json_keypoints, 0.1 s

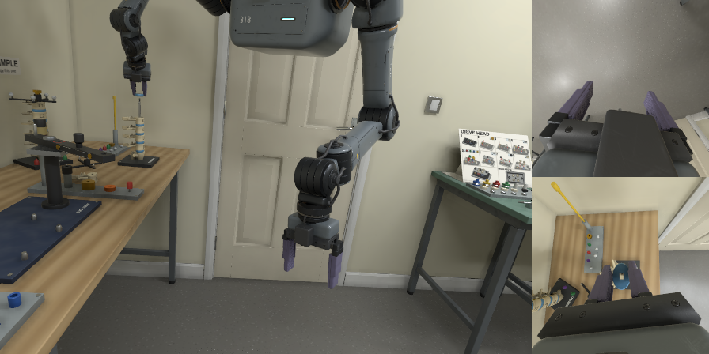R 16 -650 1122, -38 -42 -82, -75 67 0, 30. L 272 301 841, 0 11 -99, -5 -99 -11, 94. Base. Camera 821 511 1213, -81 -51 -29, -56 82 11
{"right": {"points": [61.4, -599.0, 1220.3, 34.2, -666.3, 1121.6, -2.8, -633.2, 1121.8]}, "left": {"points": [271.7, 288.1, 960.5, 269.1, 244.1, 835.1, 274.9, 357.4, 847.1]}, "base": [0.0, 0.0, 0.000]}

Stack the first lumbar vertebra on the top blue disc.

{"right": {"points": [57.1, -604.2, 1217.4, 19.0, -661.7, 1118.7, 4.1, -648.4, 1118.7]}, "left": {"points": [272.1, 288.6, 960.7, 269.5, 244.7, 835.3, 275.4, 357.9, 847.4]}, "base": [0.1, 0.1, 0.000]}
